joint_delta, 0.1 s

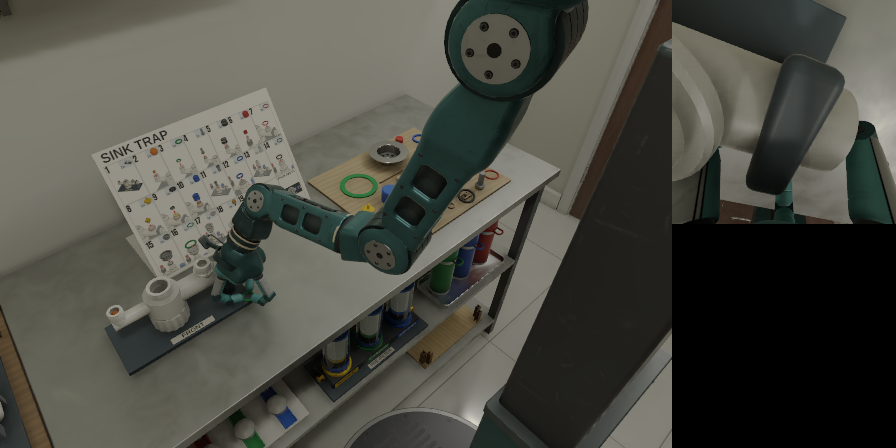R joints -17 12 75 38 -71 109, 439 176 10, 0 0 -100, -17 -99 0, 21, tips 0 -20 135, 16 9 135, -16 9 135. Torso joints 782. Base. Camera -164 406 783, 58 -45 -68, -62 -78 -2

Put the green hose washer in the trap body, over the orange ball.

R499497515497490509485t500502499i497498498m503498499 B500500500
